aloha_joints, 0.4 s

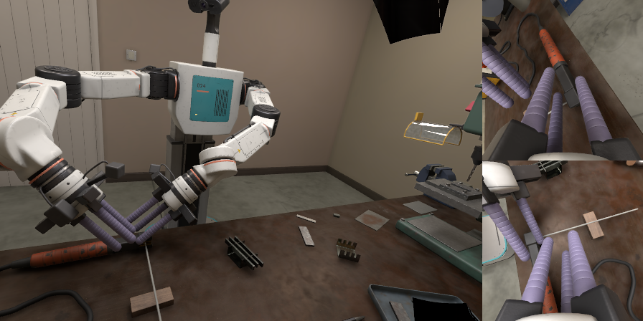R joints 88 58 85 59 110 85 -151, 745 -409 84, 23 64 -74, 81 29 51, 30. L joints 80 -17 88 36 -43 -51 106, 679 -383 50, 3 -79 -62, -85 30 -43, 41. Torso joints 717. Camera 1195 -441 432, -81 48 -35, 46 88 14
[1.402, -0.296, 1.532, 0.625, -0.745, -0.886, 1.854, 0.36, 1.543, 1.006, 1.487, 1.029, 1.912, 1.481, -2.640, 0.26, 0.717]

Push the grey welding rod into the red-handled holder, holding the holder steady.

[1.510, -0.084, 1.463, 0.979, -0.766, -0.798, 1.994, 0.36, 1.543, 1.006, 1.487, 1.028, 1.912, 1.482, -2.641, 0.25, 0.717]
